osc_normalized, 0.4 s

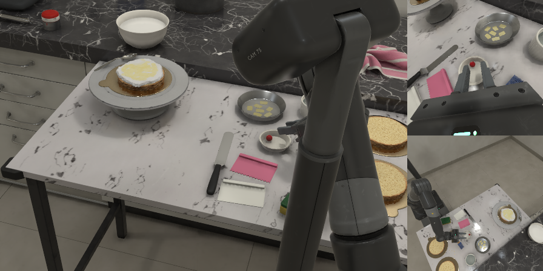R 607 234 66, 41 72 -56, 87 -50 0, 27. Camera -585 163 944, 76 20 -62, 27 -96 3

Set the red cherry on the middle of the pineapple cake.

[0.010, 0.047, -0.036, 0.000, 0.000, 0.000, 0.51]
